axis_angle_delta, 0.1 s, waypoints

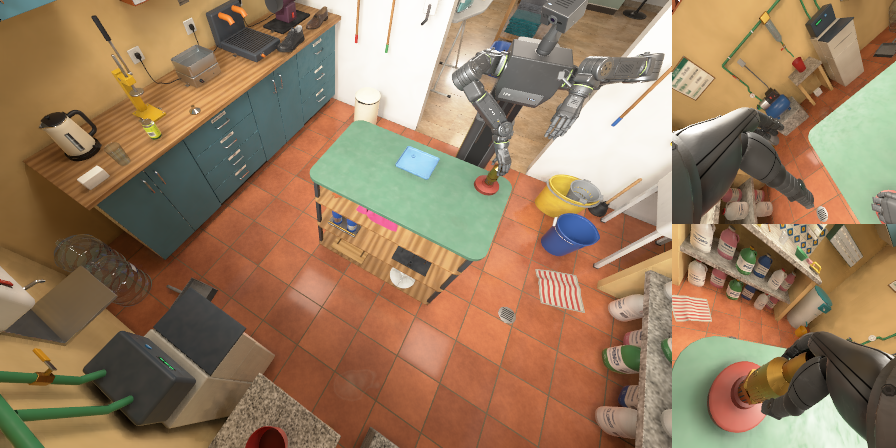R 474 4 999, -2 -2 -100, 72 69 -2, 56, tips 12 5 104, 17 73 105, 3 73 105, -10 73 102, -23 75 92. L 590 32 1349, 0 0 -100, -99 17 0, 81, tips 13 10 103, 18 -89 104, 3 -90 105, -11 -90 102, -24 -88 86. Base. Camera 1669 -403 2045, -49 -19 -85, -36 93 0

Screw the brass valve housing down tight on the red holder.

right position: 0.2 0.1 0.2; rotation: 0.05 0.00 1.00 22.4; thumb: 0.0 0.1 0.0; index: 0.1 0.0 0.0; middle: 0.0 0.0 0.0; ring: 0.0 0.0 0.0; little: 0.0 0.0 0.0
left position: 0.0 0.1 0.0; rotation: 0.74 0.03 -0.68 0.3
base: 0.0 0.1 0.0
